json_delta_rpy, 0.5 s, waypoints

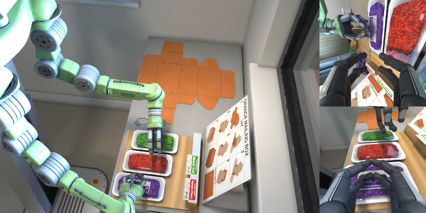R 477 -142 855, 4 84 -54, 100 -5 0, 0, tips 18 -9 146, 18 4 146, -18 7 145, -18 -7 146. L 541 -22 905, 15 -82 -56, 3 57 -82, 27, tips 19 21 146, 18 -22 147, -18 -22 146, -18 22 147. Base. Camera 648 -815 2104, -8 66 -75, 99 13 1

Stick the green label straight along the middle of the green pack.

{"right": {"position": {"x": 8.3, "y": -0.5, "z": -10.0}, "rotation": {"roll": -0.1, "pitch": -0.1, "yaw": -0.2}, "thumb": {"thumb_x": 0.0, "thumb_y": 2.4, "thumb_z": -1.0}, "index": {"index_x": 0.0, "index_y": -3.7, "index_z": -0.8}, "middle": {"middle_x": 0.0, "middle_y": -2.6, "middle_z": -1.0}, "ring": {"ring_x": 0.0, "ring_y": 2.9, "ring_z": -1.0}}, "left": {"position": {"x": 32.1, "y": 30.1, "z": 4.9}, "rotation": {"roll": 7.6, "pitch": 5.6, "yaw": 31.0}, "thumb": {"thumb_x": 0.0, "thumb_y": 0.4, "thumb_z": 0.1}, "index": {"index_x": 0.0, "index_y": 0.1, "index_z": 0.0}, "middle": {"middle_x": 0.0, "middle_y": -0.1, "middle_z": 0.0}, "ring": {"ring_x": 0.0, "ring_y": -0.8, "ring_z": -0.3}}}
